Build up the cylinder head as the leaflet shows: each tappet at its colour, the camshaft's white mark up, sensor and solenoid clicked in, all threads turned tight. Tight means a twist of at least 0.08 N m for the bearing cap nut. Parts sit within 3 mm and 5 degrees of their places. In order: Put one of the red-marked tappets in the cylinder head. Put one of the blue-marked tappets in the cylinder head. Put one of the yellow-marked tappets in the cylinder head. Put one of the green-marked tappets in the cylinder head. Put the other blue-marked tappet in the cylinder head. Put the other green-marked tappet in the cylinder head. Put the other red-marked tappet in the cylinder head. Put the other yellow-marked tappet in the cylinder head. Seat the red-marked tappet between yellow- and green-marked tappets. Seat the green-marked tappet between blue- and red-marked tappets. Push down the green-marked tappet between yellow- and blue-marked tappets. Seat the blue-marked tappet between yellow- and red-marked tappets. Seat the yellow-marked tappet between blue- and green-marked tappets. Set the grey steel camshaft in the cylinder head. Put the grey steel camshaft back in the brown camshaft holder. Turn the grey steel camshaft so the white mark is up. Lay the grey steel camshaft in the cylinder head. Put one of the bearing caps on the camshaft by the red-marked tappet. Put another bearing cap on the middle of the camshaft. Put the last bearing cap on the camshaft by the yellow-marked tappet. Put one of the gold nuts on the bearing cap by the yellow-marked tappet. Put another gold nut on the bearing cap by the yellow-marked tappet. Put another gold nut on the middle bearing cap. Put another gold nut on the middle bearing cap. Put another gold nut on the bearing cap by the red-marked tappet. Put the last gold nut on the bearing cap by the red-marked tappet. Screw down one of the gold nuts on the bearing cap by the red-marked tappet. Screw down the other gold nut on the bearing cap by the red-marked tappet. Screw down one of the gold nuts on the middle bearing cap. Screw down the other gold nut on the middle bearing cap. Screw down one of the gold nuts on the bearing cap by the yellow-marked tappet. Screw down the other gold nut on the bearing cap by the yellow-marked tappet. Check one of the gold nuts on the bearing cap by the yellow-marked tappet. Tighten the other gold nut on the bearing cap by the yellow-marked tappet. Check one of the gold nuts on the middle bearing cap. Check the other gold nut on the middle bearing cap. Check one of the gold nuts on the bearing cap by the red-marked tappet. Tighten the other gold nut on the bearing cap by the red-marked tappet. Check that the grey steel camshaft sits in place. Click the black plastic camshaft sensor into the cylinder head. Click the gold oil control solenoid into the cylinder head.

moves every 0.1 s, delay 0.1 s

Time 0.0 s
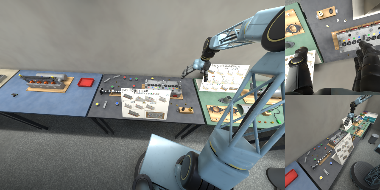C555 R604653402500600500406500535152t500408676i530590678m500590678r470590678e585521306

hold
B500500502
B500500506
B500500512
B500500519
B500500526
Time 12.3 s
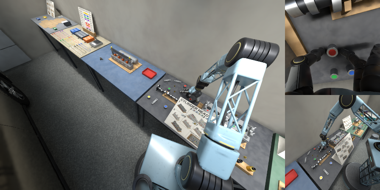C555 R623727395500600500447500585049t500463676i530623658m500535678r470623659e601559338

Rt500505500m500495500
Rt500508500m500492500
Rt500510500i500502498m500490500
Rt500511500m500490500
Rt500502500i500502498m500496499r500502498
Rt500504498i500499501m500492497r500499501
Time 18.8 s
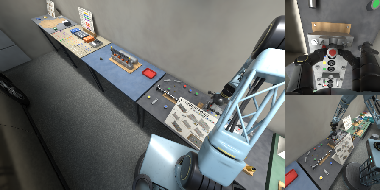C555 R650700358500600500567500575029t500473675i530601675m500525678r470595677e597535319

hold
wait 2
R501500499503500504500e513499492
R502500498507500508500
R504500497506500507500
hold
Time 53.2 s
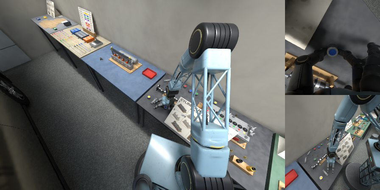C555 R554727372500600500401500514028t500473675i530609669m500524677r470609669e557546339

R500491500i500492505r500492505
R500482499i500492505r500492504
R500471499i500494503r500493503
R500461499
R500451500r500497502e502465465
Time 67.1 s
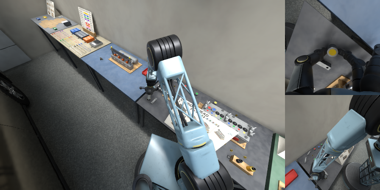C555 R514726402500600500514500599030t500472676i530623659m500525678r470622659e517558341

Rt500510497i500492506m500485496r500492506
Ri500492506r500492506
Ri500492505r500492505
Ri500492505r500492505
R500498500i500492505r500492505
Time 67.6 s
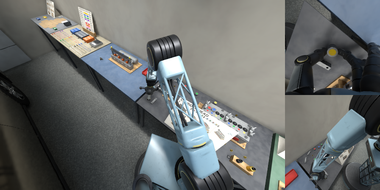C555 R514726402500600500514500599029t500472676i530610668m500524678r470610668e517558341

R501491499i500492505m500486495r500492505
R501482499i500493504r500492504
R502471499
R504461499r500495502
R507450497
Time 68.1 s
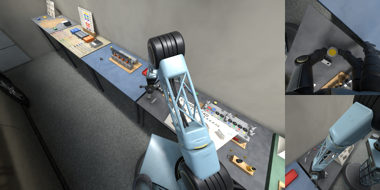C555 R515719402500600500514500599029t500472676i530599675m500524678r470598675e518553337

R511443495i500498501r500497501
R517441493499501500500
R523443491499502500500e513465468
R531447489499503500500
R537451486499503500500
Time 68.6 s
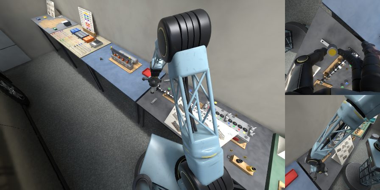C555 R522690399500600501516499599029t500472676i530597676m500524678r470594676e524533322

R545457484499504499500
R550465481499505499500
R553473479499506500500
R557480479499506500500
R559487478499507500500
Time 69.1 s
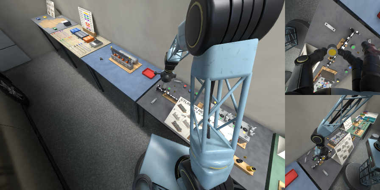C555 R546668390500600501524499597029t500472676i530597676m500524678r470594676e538518306

R559492478499508499500
R559496478499508499500
R559500478500508500500e518496496
R560504477500508500500
R559506478499508499500
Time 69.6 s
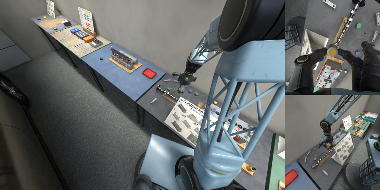C555 R578664378499600500537500593029t500472676i530597676m500524678r470594676e550513300

R559507477499508499500
R559508477500509500500
R559508478500508500500
R559508478500508499500
R558509478500508499500
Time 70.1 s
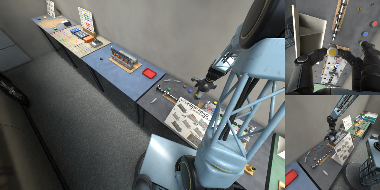C555 R610669366499600500551500586029t500472676i530597676m500524678r470594676e563515302

R557510478500507499500
R558513478500506499500
R557517478500506500500e531515513
R554522479500506500500e533518515
R550526481500505499500
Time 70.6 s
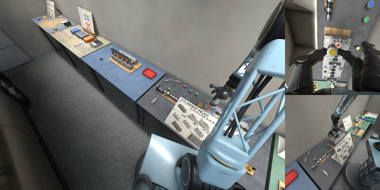C555 R642675354499600500562500579029t500472676i530597676m500524678r470594676e580520307

R542529484500503499500
R533531487500502499500
R521531492
R512528496501501499500
R506521498
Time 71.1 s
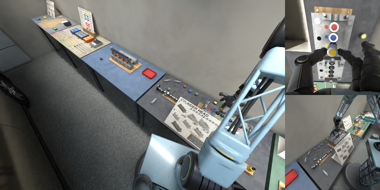C555 R662692346499600499566501575029t500472676i530597676m500524678r470594676e597532314

R502515499
R500507500
R499502500
hold
hold
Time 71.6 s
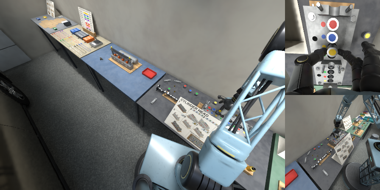C555 R664699346500600500567500574029t500472676i530597676m500524678r470594676e602535316

hold
hold
hold
R501501499503500504500
R502502498507500508500
R504502497506500506500
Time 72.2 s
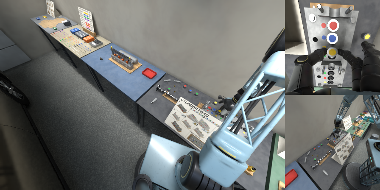C555 R664699345496600503567500574029t500472676i530597676m500524678r470594676e604535315

R501502498
R498503501
R499504500
R501504499
R500504500
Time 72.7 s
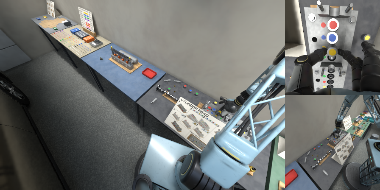C555 R664701345493599507567500574029t500472676i530597676m500524678r470594676e610536311

R500503500499500499500
R501501499497500497500
R500501500495500495500
R498502502495500494500
R498503502496500496500
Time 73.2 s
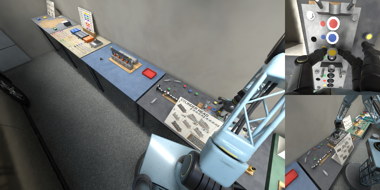C555 R664702345497600502567500575029t500472676i530597676m500524678r470594676e608537315

R499503501
hold
hold
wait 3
R499505500
R499508500t500507498m500489497
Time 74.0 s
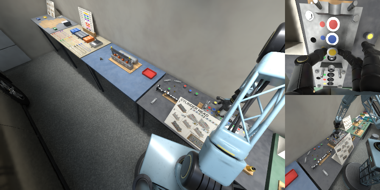C555 R664703346500600499567501574029t500472676i530597676m500524678r470594676e604538318

Rt500502499m500496499
Rt500499500m500500501
Rm500501500
Rt500499501
Rt500498501m500502501
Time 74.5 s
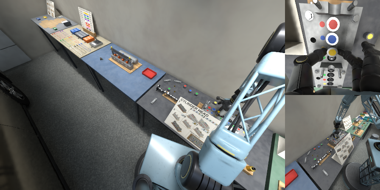C555 R664703346500600500567500574030t500472675i530597676m500525677r470594676e604538319

Rt500496501i500502499m500504501r500502499
Rt500491501i500510494m500510501r500511494
Rt500488501i500516490m500512501r500517491
Rt500487502i500516490m500513502r500522487
Rt500486502i500515489m500512502r500517489
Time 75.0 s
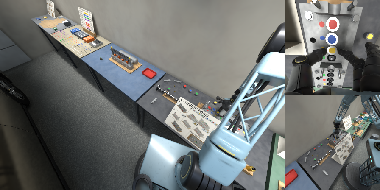C555 R664703346500600500567500575038t500469674i530609669m500529677r470607669e604538319

Rt500487502i500512491m500511502r500512491
Rt500488502i500509493m500511502r500507494
Rt500494502m500506502r500505496
Rt500500501i500501499m500498501r500502499
Rt500505500i500497502m500491499r500495504
Rt500509499i500493506m500486497r500493506
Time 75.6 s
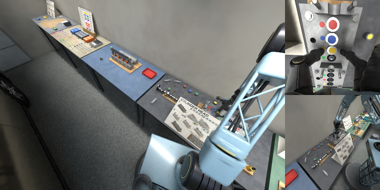C555 R664703346500600500567500574049t500462675i530624658m500534677r470625657e604538319

R499506499i500492506m500486497r500492506
R500498501t500509499i500492506r500492506
R499488502t500497502i500506494m500512503r500507494
R494474504501501499500t500493502m500517504
R488464510501502499500m500513503
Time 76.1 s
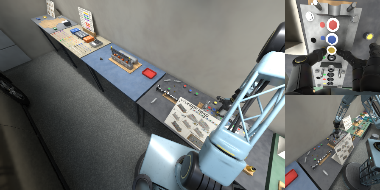C555 R663701346499600499567501574032t500469674i530616664m500524676r470616664e602537318

R478463521500505500500i500503498m500503500
R468469531500508500500e459487504
R459480539500511500500i500501500
R454492542499513501500
R454502544499514501500
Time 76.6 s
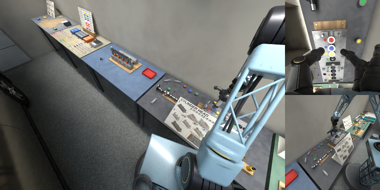C555 R650684359500600501575499566050t500462676i530625657m500536678r470625657e584528317

R455509544500516500500
R454513543500517500500
R454515542500517500500e465518525
R456517541501517500500e465521525
R456519541501518500500
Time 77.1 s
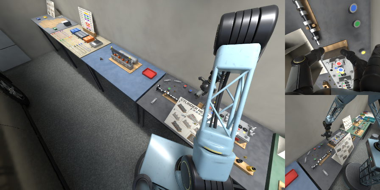C555 R625689382500600499592500540050t500462676i530625657m500536678r470625657e565535329

R456519541501518500500
R456520541501517500500
R456520541501516501500
R456520541500515501500
R457519541500515500500
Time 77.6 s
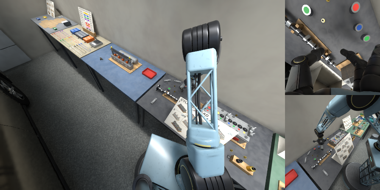C555 R601699404500600500600500508050t500462676i530625657m500536678r470625657e547549341

R458519540501513500500e468531515
R461518536501511500500
R466516531501508500500
R473515525501506500500
R480514519501504500500
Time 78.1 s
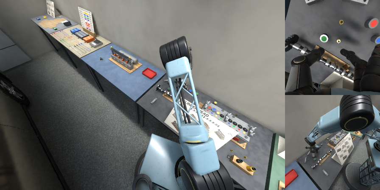C555 R579709425500600499599500484050t500462676i530625657m500536678r470625657e531566349

R488514512
R494512506501501501500
R498507502
hold
hold
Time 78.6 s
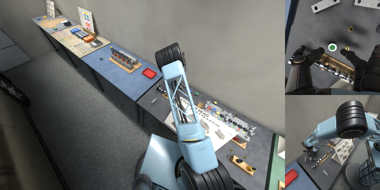C555 R573716431500600499598500480050t500462676i530625657m500536678r470625657e529573352

hold
hold
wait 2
R500507497500497500500
R500516495500494500500
R500523496
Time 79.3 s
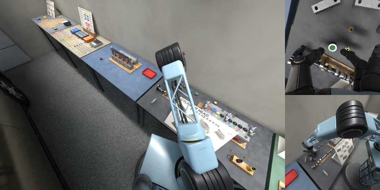C555 R573717430500600500598500482050t500462676i530625657m500536678r470625657e529573353

R500523499500498500500
R500517500
R500510500
R500504500
hold
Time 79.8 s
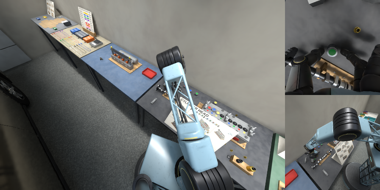C555 R573727429500600499599500486050t500462676i530625657m500536678r470625657e531579355

hold
Rt500502500m500498500
Rt500506500m500495500
Rt500509500m500492500
Rt500511500m500490500
Rt500507500m500489500
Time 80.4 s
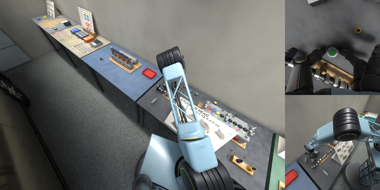C555 R573727429500600500599500486038t500468676i530625657m500530678r470625657e531579355

Rt500504499i500499501m500496499r500499501
Rt500506498i500496504m500491497r500494505
Rt500510497i500492507m500486495r500493506
Ri500491507r500492506
Rt500511497i500492507m500485496r500492506
